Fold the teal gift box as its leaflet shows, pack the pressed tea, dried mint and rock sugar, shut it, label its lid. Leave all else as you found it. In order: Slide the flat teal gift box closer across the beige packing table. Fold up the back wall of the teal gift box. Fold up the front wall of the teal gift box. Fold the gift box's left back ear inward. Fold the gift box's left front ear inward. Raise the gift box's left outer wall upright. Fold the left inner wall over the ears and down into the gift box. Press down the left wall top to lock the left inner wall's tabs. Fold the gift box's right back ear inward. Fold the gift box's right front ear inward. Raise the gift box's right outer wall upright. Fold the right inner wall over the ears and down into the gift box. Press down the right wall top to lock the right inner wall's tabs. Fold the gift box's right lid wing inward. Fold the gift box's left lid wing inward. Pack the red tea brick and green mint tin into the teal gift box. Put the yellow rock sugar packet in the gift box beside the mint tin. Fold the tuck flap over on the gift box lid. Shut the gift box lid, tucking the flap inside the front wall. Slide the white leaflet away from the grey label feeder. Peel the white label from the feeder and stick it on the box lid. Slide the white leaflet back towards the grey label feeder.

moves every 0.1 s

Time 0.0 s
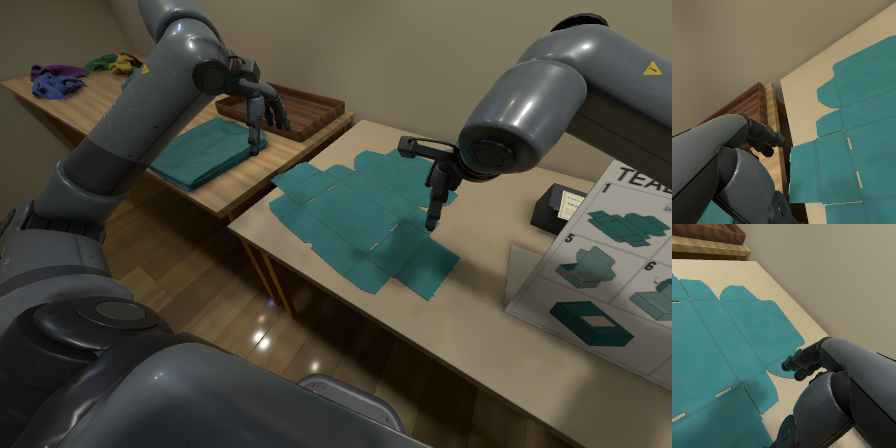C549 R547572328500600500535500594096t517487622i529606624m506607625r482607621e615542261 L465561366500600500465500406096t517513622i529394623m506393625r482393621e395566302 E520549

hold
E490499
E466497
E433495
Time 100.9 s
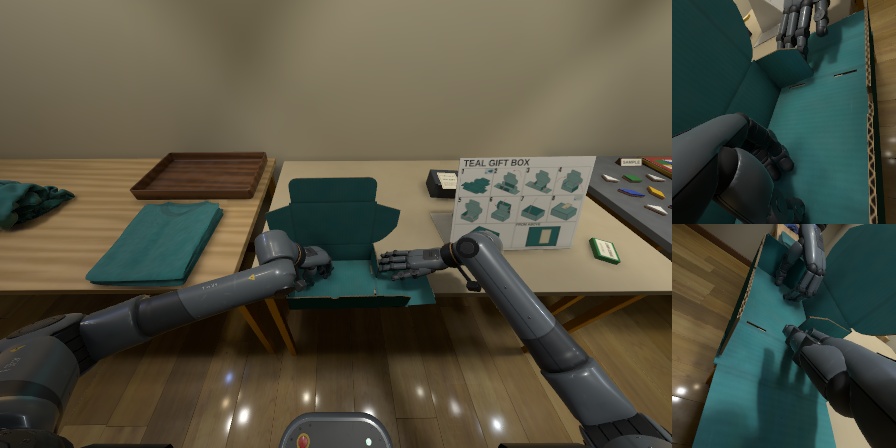C545 R557648340492600503406491534028t558603574i533642596m506653601r478644597e602609247 L488645338497600497425496434029t517476624i526431624m506431624r485430621e396592275 E500545

R531505531500491500500m500499500
R532504506500490501500m500499501 Li501485502
R534503476500490504500
R534502459500490505500
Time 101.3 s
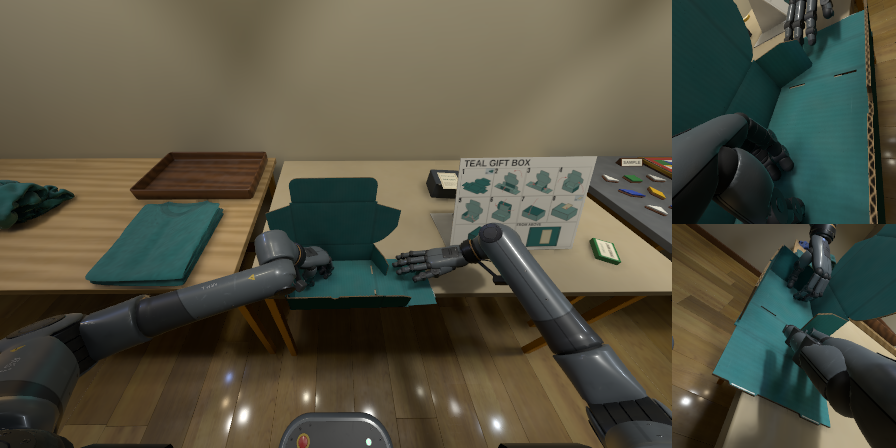C545 R572649339487599503403487518028t558603574i533642596m506653601r478644597e605606251 L488645338497600497425496434029t517476624i526431624m506430624r485430621e396592275 E500545

R531502456500490505500 Lm500499500
R522504455500493503500
R512506453500498502500
R504507449499501501500
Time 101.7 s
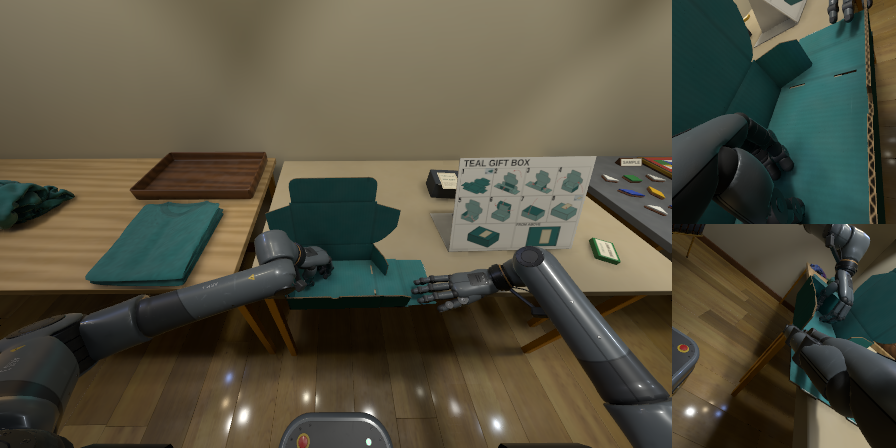C545 R580651319483598503402483511028t558603574i533642596m506653602r478644597e609603234 L488645338497600497425496434030t517476624i526431624m506430624r485430621e396592275 E500545

R498507449499503500500
R489507458499503500500 Li501484502
R481506470499503500500
R470505486
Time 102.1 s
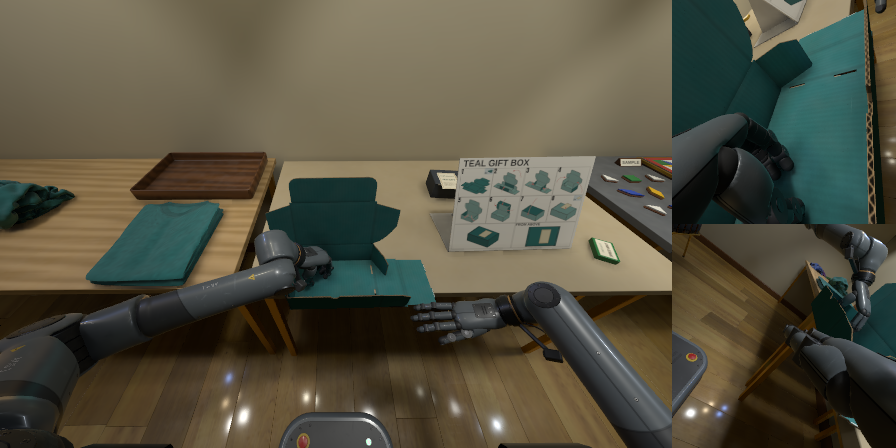C545 R574653303483599503403483515028t558603574i533642596m506653602r478644597e607602215 L488645339497600497425496434030t517476624i526430624m506430624r485430621e396592276 E500545

R464505500
R476502515499497501500
R493499528500495500500
R503497542500493499500
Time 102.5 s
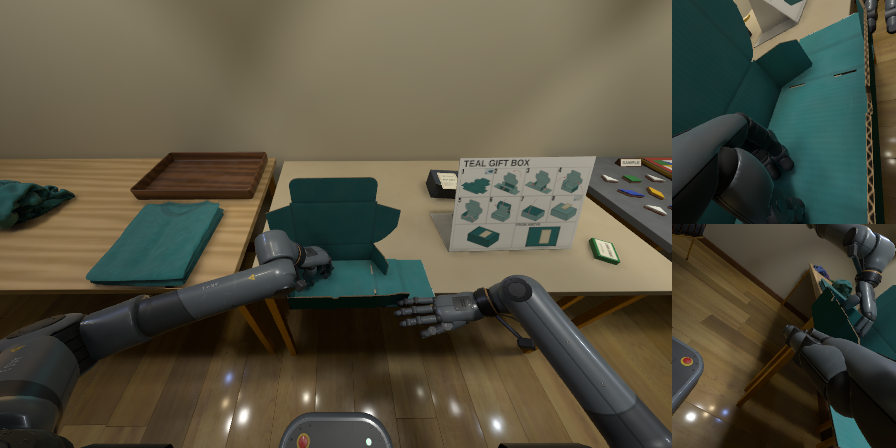C545 R566653310484599502402483510028t558603574i533642596m506653602r478644597e607604220 L488645338497600497425496434030t517476624i526430625m506430624r485430621e396592276 E500545

R506495552499492499500
R506493557499491498500
R505493555500492498500
R500496542500496498500
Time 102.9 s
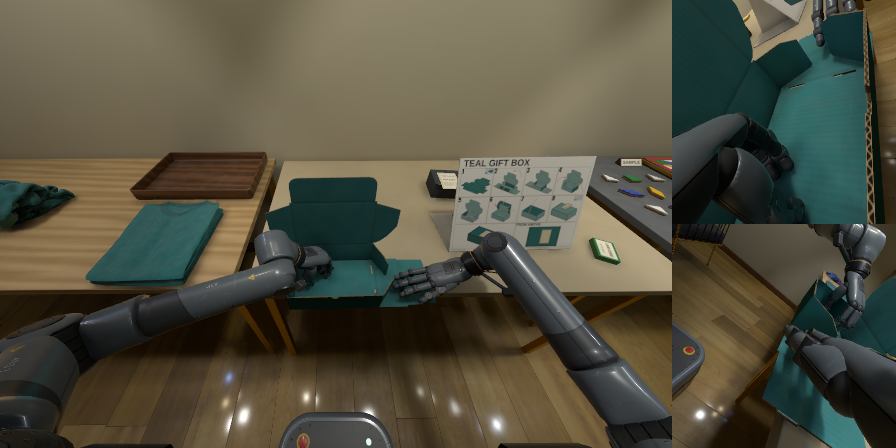C545 R568650332486599500401486498028t558603574i533642596m506653602r478644597e607605246 L488645338497600497425496434030t517476624i526430625m506430624r485430621e396592275 E500545

R493499528500499499500
R484501513
R476501505
R467501502i500499501
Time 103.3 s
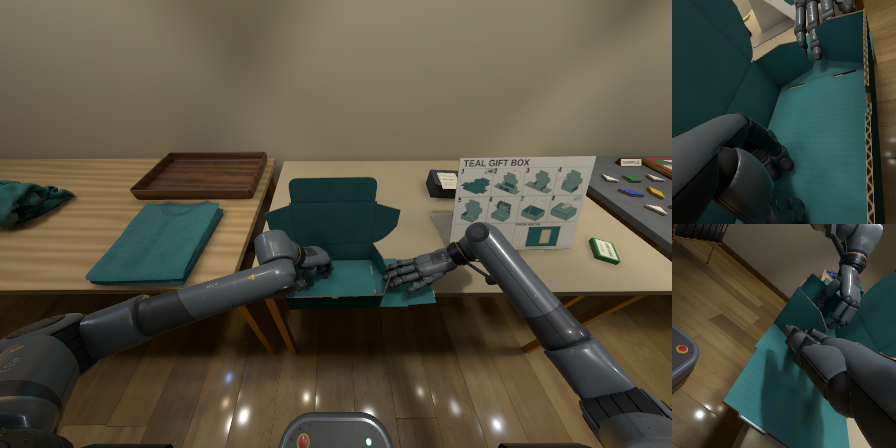C545 R561650337486599499401486498027t558603574i533642597m506653602r478644597e604605254 L488645338497600497425496434030t517476624i526430625m506430624r485430621e396592276 E500545

R460501502i500499502
R457501500
R460501499501499500500m500499501 Li502483502
R475501500i500503497
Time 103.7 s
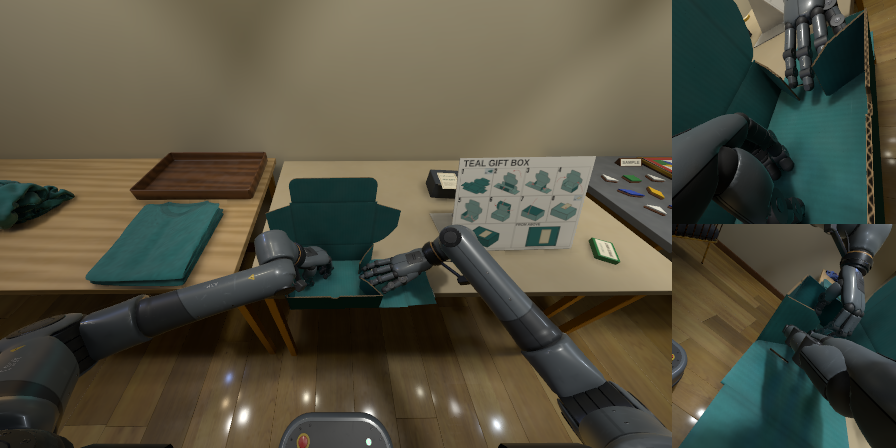C545 R544650336486599500401486498027t558603574i533641599m506653601r478643598e600609256 L488645338497600497425496434030t517476624i526430625m506430624r485430621e396592276 E500545

R491501501
hold
R504502502i500501498
R523502502e504498496
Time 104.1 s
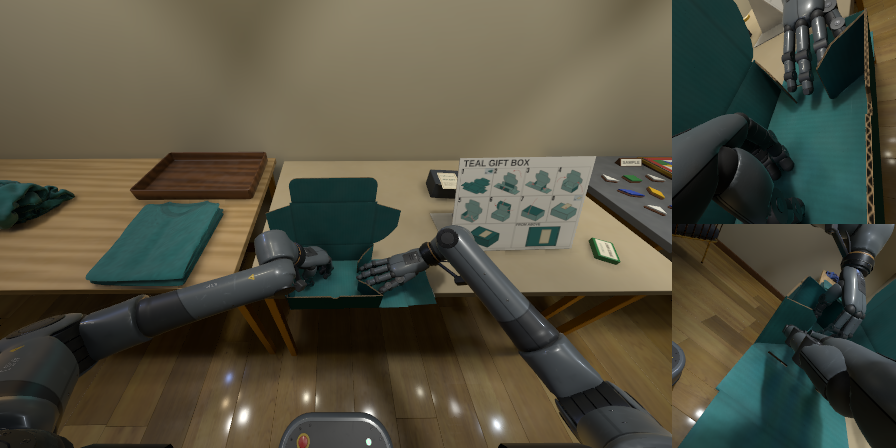C545 R544650336486599500401486498028t558603574i533643596m506653601r478643598e599609256 L488645338497600497425496434030t517476624i526430625m506430624r485430621e396592276 E500545

R543502503i500501498r500501499
R553502503i500501499
R551501504i500500501
R532502501i500499502 Li502483502
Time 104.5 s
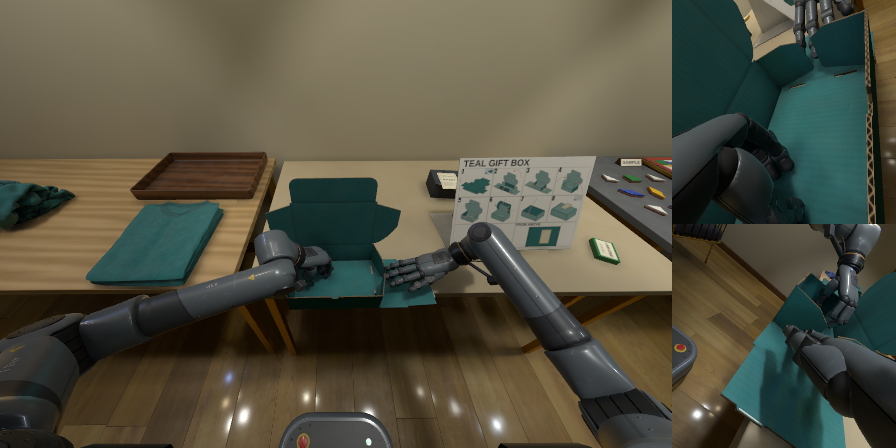C545 R565650337486599501401486498029t558603574i534644595m506653601r478644597e604606254 L488645338497600497425496434030t517476624i526430625m506430624r485430621e396592276 E500545

R511501502
Ri500499500
hold
Ri500500499 Li502483501
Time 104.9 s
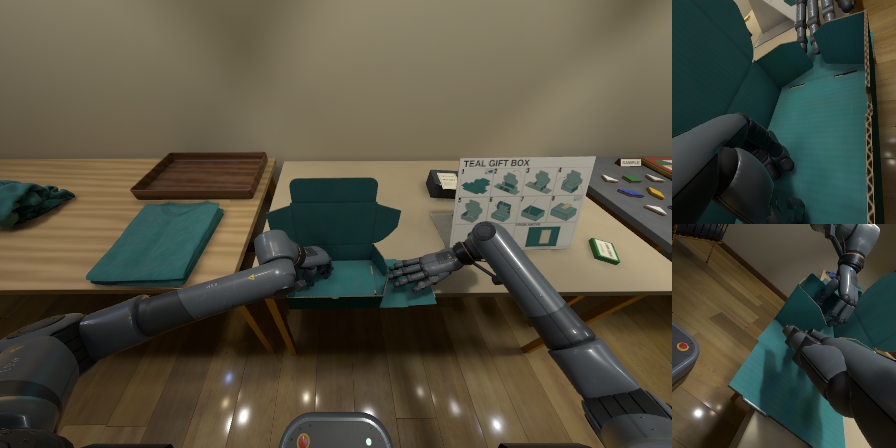C545 R566650337486599500401486498028t558603574i533643596m506653601r478644597e605605254 L488645338497600497425496434030t517476624i526430625m506430624r485430621e396592276 E500545

Ri500501500
R500502503i500500501
R501503504
R501503503499500500500
